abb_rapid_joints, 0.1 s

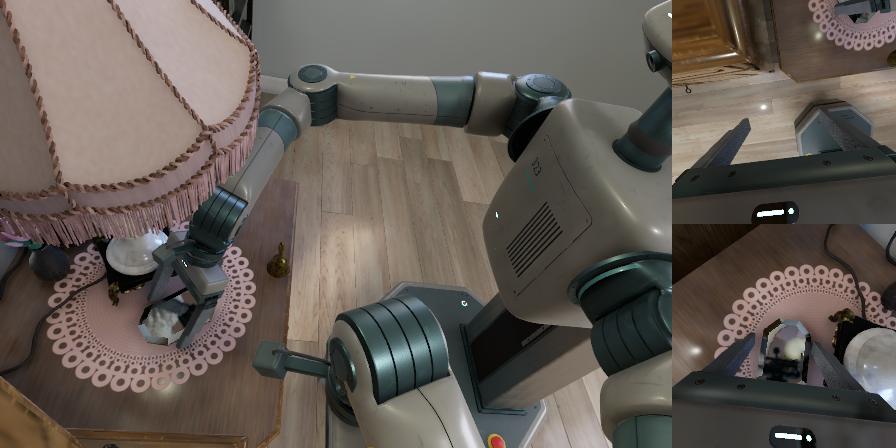R joints 79 12 -93 83 65 -62 36, 713 79 17, 33 28 -90, 64 -77 0, 106. L joints 98 63 -80 129 104 -101 68, 446 317 226, 0 0 -100, 0 -100 0, 128. Torso joints 425. Camera 540 441 766, -15 -64 -75, -98 1 19
T_ROB_R: MoveAbsJ [78.9,12.4,-92.9,83.0,64.5,-61.9,36.2], vmax, fine, tool0;
T_ROB_R: g_MoveTo 105.8;
T_ROB_L: MoveAbsJ [98.0,63.4,-80.0,129.4,103.7,-100.8,67.6], vmax, fine, tool0;
T_ROB_L: g_MoveTo 128.0;
Set_torso [425.0];

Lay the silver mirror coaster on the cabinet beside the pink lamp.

T_ROB_R: MoveAbsJ [78.6,12.3,-93.1,82.8,64.2,-61.8,36.2], vmax, fine, tool0;
T_ROB_R: g_MoveTo 106.0;
T_ROB_L: MoveAbsJ [97.9,63.4,-80.1,129.3,103.6,-100.7,67.6], vmax, fine, tool0;
